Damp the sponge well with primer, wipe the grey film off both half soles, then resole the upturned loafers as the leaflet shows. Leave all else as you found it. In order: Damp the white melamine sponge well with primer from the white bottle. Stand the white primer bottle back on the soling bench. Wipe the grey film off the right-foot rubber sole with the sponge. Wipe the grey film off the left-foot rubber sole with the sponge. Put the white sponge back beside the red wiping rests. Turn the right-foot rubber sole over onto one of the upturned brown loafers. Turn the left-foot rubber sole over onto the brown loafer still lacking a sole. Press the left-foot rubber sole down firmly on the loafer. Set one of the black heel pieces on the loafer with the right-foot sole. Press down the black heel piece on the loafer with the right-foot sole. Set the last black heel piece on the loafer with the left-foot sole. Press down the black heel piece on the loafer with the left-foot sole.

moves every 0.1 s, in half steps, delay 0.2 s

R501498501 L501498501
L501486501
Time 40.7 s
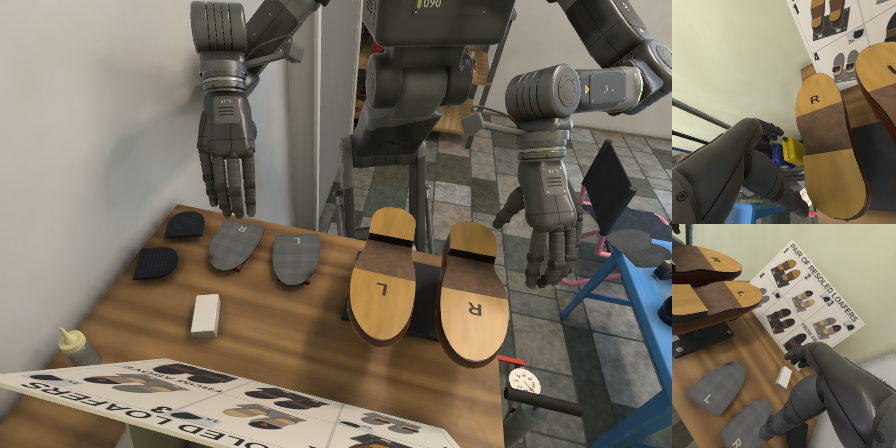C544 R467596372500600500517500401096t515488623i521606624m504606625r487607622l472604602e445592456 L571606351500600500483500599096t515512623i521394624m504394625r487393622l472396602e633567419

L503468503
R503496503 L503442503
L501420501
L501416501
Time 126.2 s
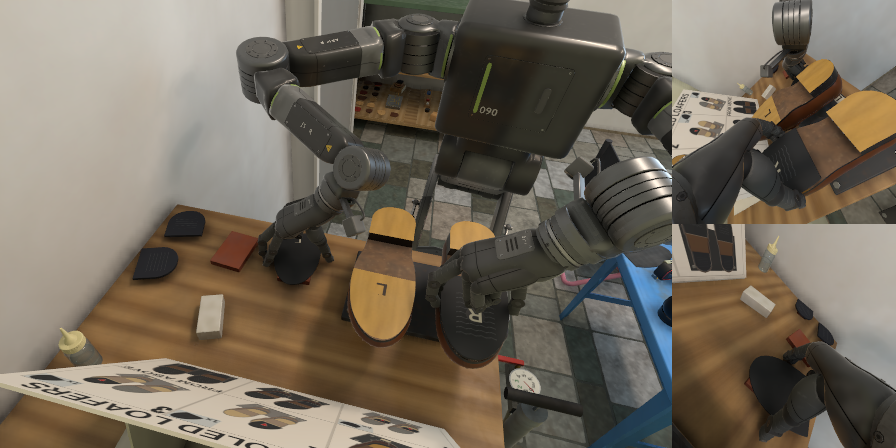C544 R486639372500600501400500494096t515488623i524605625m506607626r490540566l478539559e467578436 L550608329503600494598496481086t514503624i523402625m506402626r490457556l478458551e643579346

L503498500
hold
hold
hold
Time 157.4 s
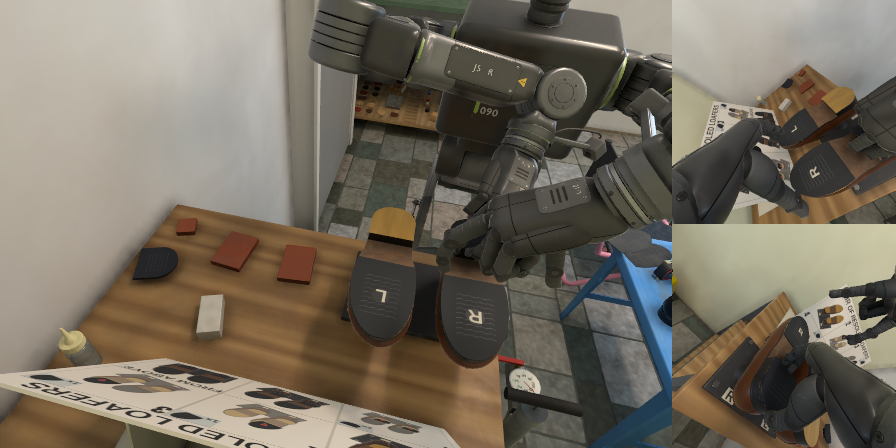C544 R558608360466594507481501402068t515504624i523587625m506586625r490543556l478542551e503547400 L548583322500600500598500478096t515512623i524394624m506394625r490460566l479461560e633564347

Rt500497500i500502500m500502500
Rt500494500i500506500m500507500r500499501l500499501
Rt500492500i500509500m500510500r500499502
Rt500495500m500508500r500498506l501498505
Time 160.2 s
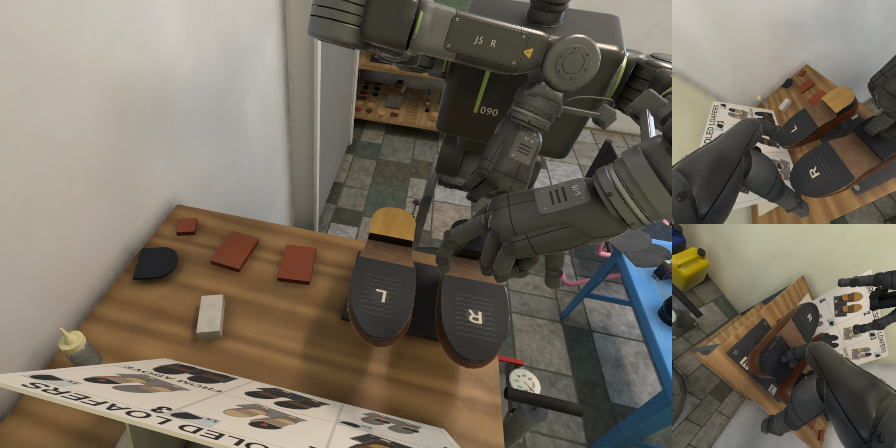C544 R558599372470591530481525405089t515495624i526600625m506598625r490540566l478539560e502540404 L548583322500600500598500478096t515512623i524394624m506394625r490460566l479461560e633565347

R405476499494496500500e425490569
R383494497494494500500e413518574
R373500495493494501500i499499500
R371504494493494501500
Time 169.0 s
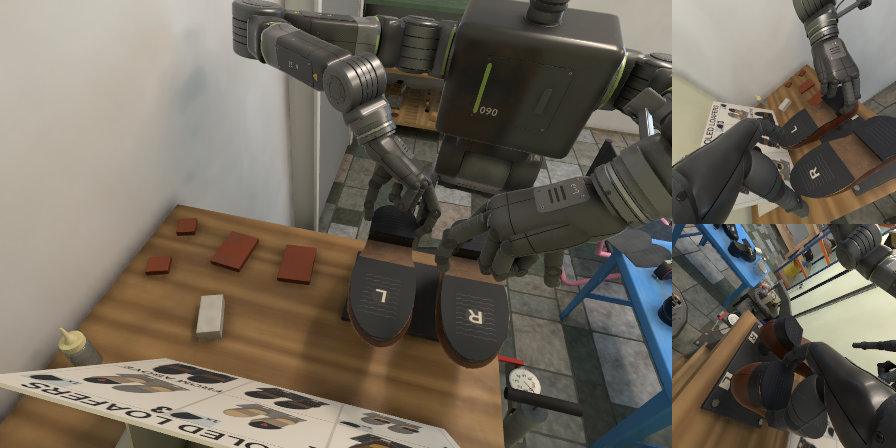C544 R526608367487593467594501467068t515506624i523588625m506590625r489543556l478541551e463564450 L548583322500600500598500478096t515512623i524394624m506394625r490460566l479461560e633565347

Rt501500500i500499500m500499500
Rt500499500i500501500m500501500
Rt500499500i500502500m500502500
Rt500498500i500502500m500503500
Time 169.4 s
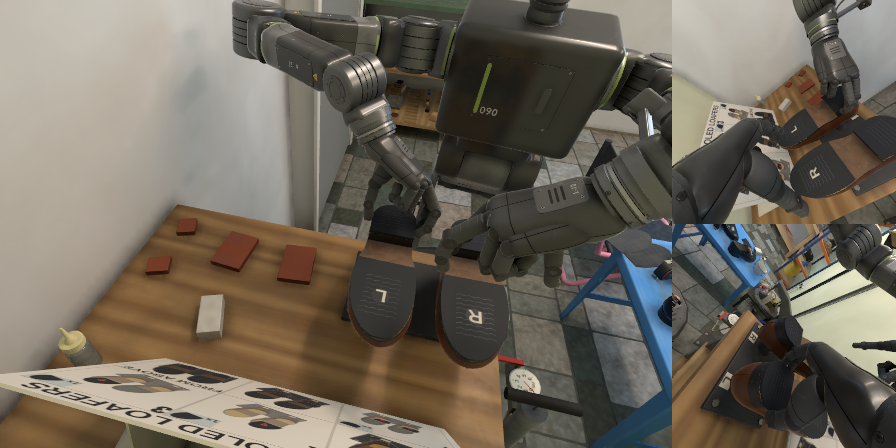C544 R526608367487593467594501467071t515504624i524589625m506591625r489543556l478541551e463564450 L548583322500600500598500478096t515512623i524394624m506394625r490460566l479461560e633565347

Rt500497500i500503500m500503500
Rt500492500i500508500m500508500r500498504l500500502
Rm500505500r500499504l501497503
Rr500498507l501498505
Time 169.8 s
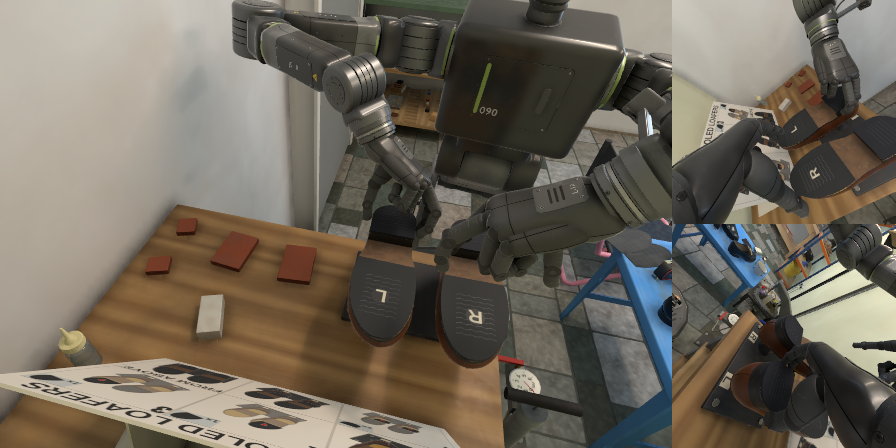C544 R526608367487593467594501467079t515500624i524593625m506595625r490542556l478541552e463564450 L547583322500600500598500478096t515512623i524394624m506394625r490460566l479461560e633565347

Rl500499502
R501494501r500500503l500500502
R501486501r500500502l501500502
R497476503501500504500r500500502l501500502
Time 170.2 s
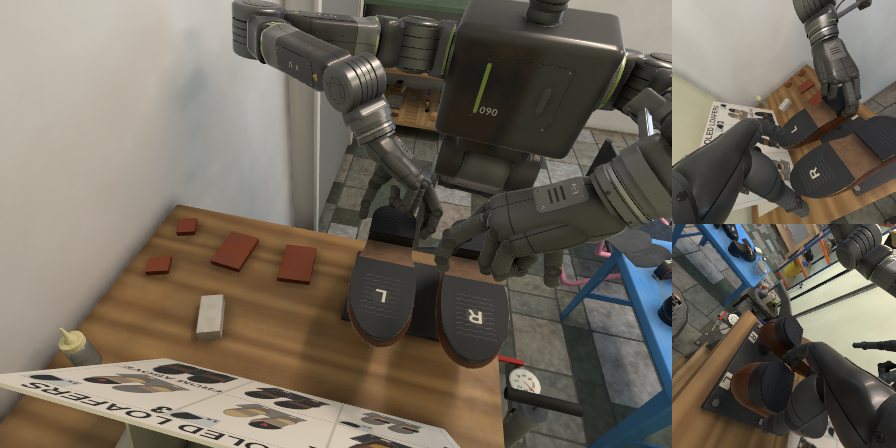C544 R526608367487593467594501467087t515496624i524598625m506598625r490541563l478539556e463564450 L548583322500600500598500478096t515512623i524394624m506394625r490460566l479461560e633565347

R488466508504500510500l501500502
R474466513506500519500r500500502l500500502
R459470520510500529500e505470503
R461482519510500529500e504472502
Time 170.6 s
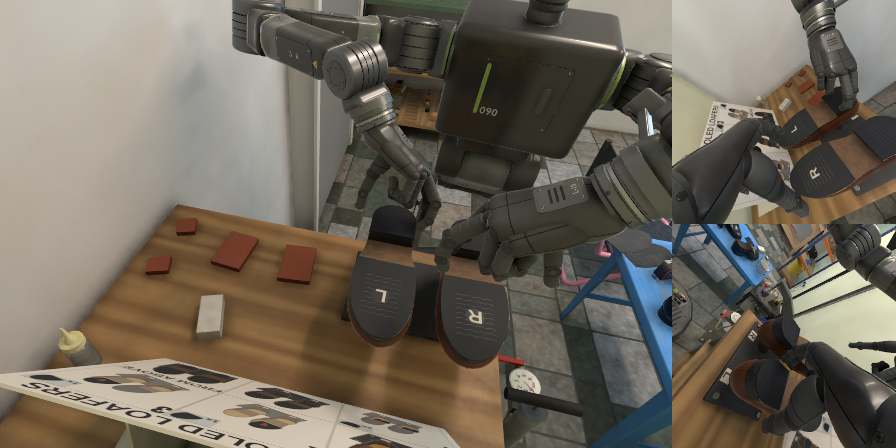C544 R523602368480593469594509467087t515496624i524598625m506598625r490541565l479539558e463561451 L548583322500600500598500478096t515512623i524394624m506394625r490460566l479461560e633565347

R474498513507500520500
R487512506504500510500
R497518503
R503516503
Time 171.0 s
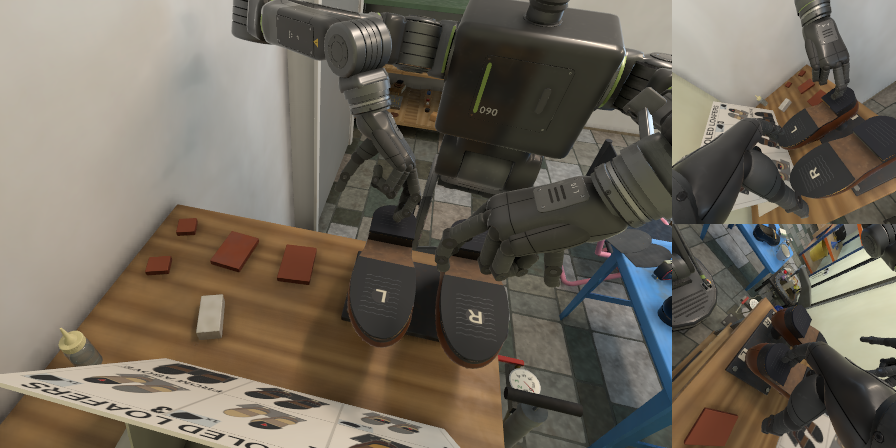C544 R515601371466590473591525468087t515496624i523598625m506598625r490541566l478539559e464558451 L548583322500600500598500478096t515512623i524394624m506394625r490460566l479461560e633565347

R501520501
Ri502502500
Ri503503500
hold
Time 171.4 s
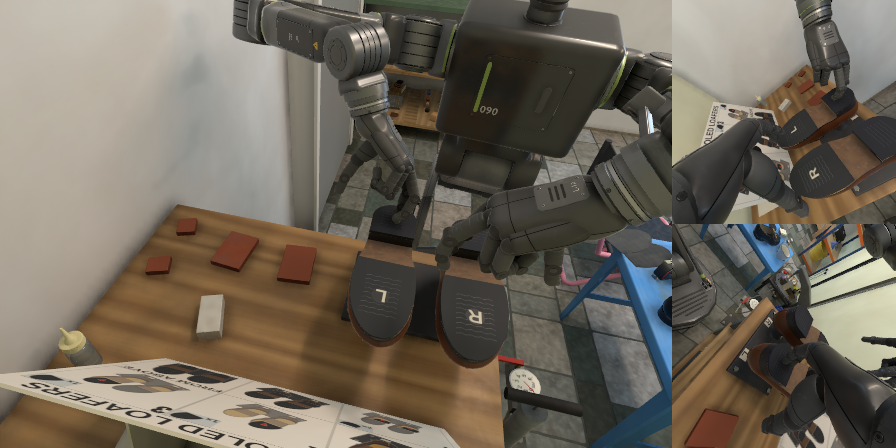C544 R516602372468591472592523468086t515496624i521595625m506598625r490541566l478539559e464559452 L548583323500600500598500478096t515512623i524394624m506394625r490460566l479461560e633565347

R499518499504502507500i504504500
Ri505504500
Ri505505500
R497512500t500496500i505510499m500504500
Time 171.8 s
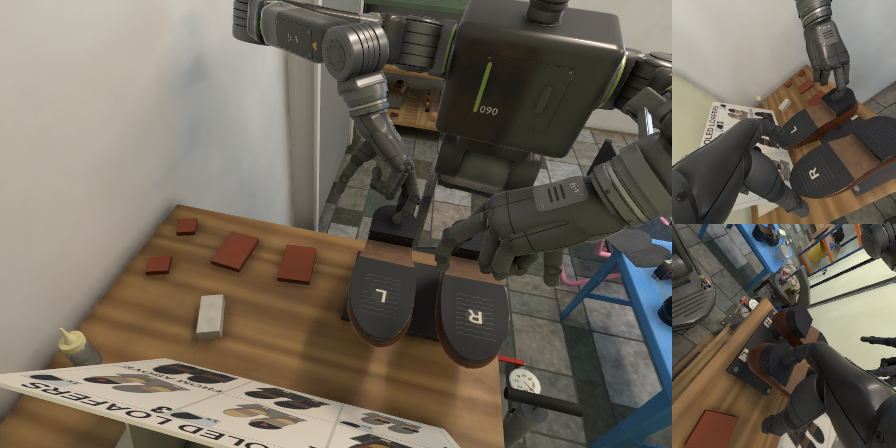C544 R516602372468591472592523468086t515496624i522595626m506598625r490541566l478539559e464559452 L548583323500600500598500478096t515512623i524394624m506394625r490460566l479461560e633565347

R497502500t500492499i505512498m500508500
R493482504i505514496
R485454513i505514494
R469432528i500504498
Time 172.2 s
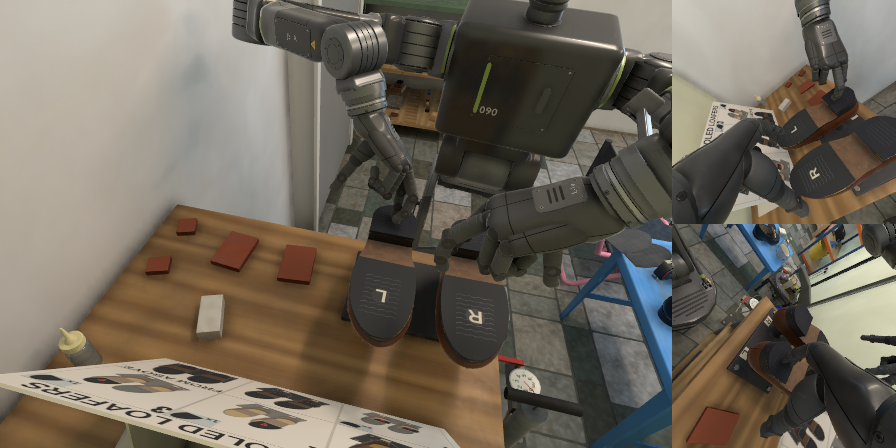C544 R514601372467591474591524468096t515489623i526605624m506605625r490541566l478539559e464558452 L547583322500600500598500478096t515512623i524394624m506394625r490460566l479461560e633565347

R448428544i497499500
R430430551e494500562
R428436551i498501500e497500559
R441450542
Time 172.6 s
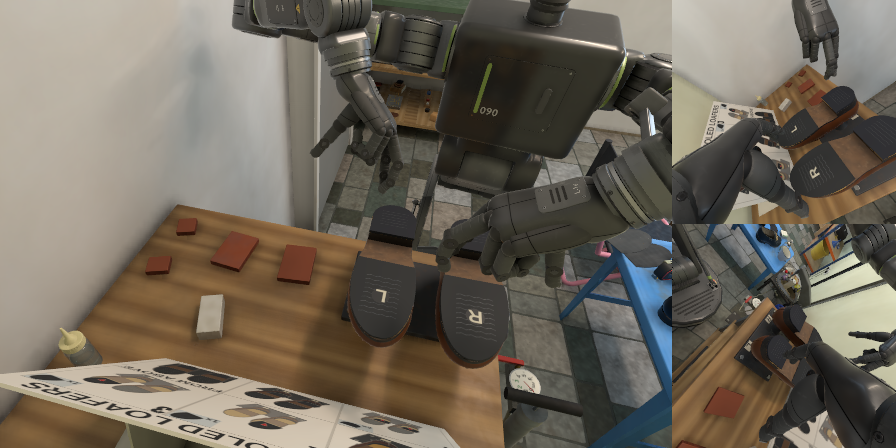C544 R503586380465590473591526468096t515488623i524603625m506606625r490541566l478539559e463557462 L548583323500600500598500478096t515512623i524394624m506394625r490460566l479461560e633564347

R460464527
R478478517
R494490508
hold
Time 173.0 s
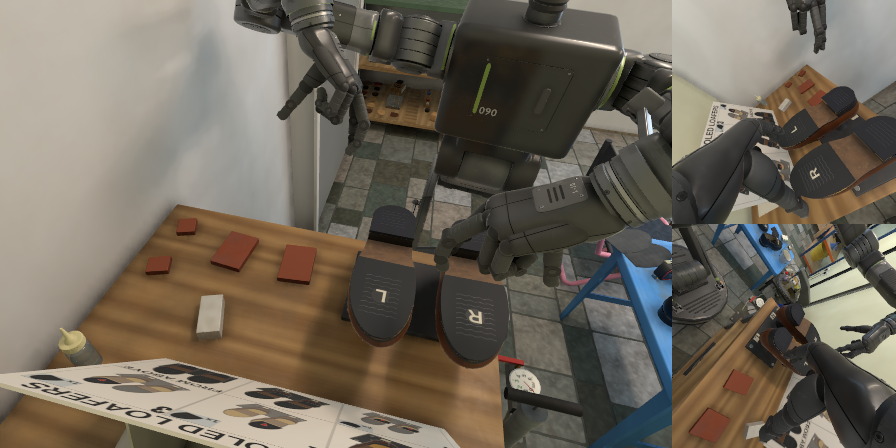C544 R493578387465590474591526468096t515488623i524606624m506606625r490541566l478539559e462558469 L548583322500600500598500478096t515512623i524394624m506394625r490460566l479461560e633565347

hold
hold
hold
hold
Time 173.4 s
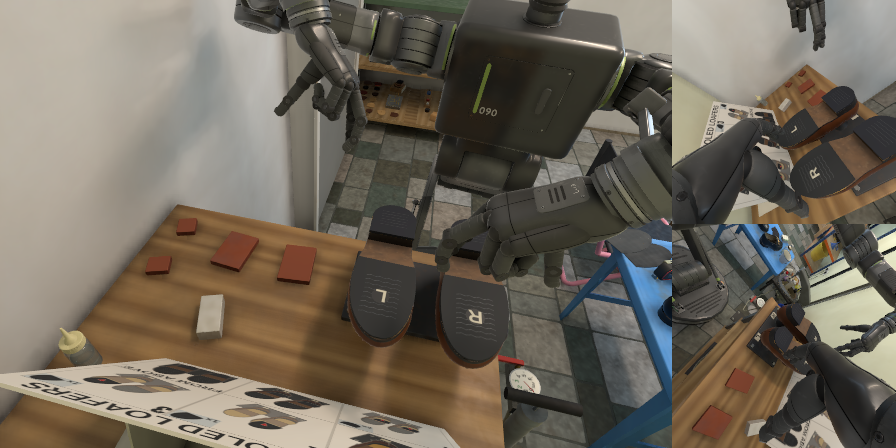C544 R493578387465590474591526468096t515488623i524606624m506606625r490541566l478539559e462558469 L548583322500600500598500478096t515512623i524394624m506394625r490460566l479461560e633565347

hold
hold
hold
hold
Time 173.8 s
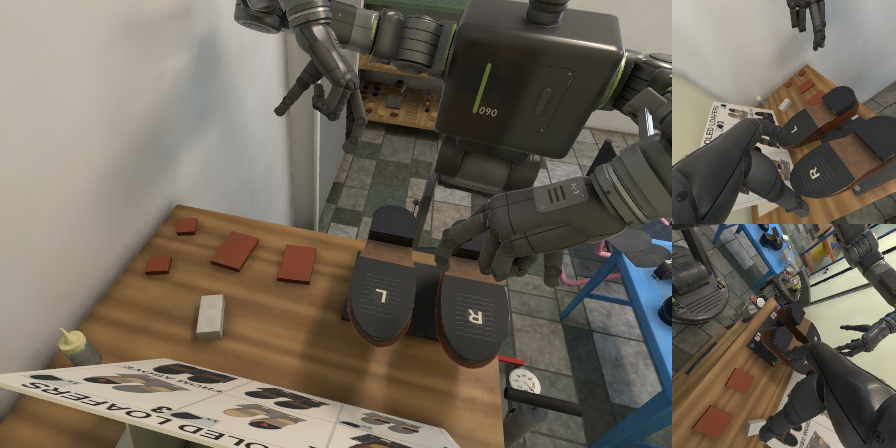C544 R493578387465590474591526468096t515488623i524606624m506606625r490541566l478539559e462558469 L548583322500600500598500478096t515512623i524394624m506394625r490460566l479461560e633565347

hold
hold
hold
hold
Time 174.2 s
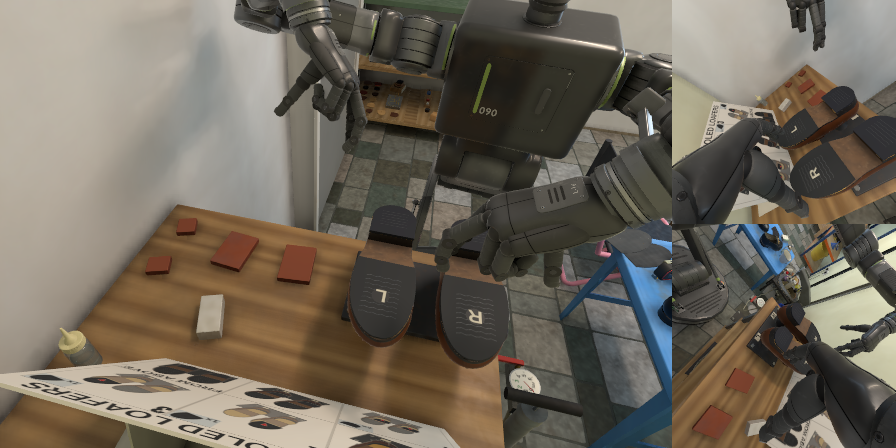C544 R493578387465590474591526468096t515488623i524606624m506606625r490541566l478539559e462558469 L548583322500600500598500478096t515512623i524394624m506394625r490460566l479461560e633565347

hold
hold
hold
hold
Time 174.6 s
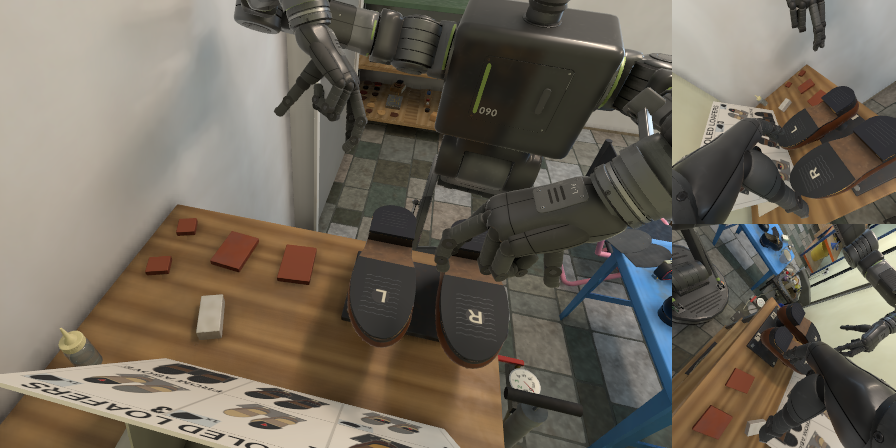C544 R493578387465590474591526468096t515488623i524606624m506606625r490541566l478539559e462558469 L548583322500600500598500478096t515512623i524394624m506394625r490460566l479461560e633565347

done
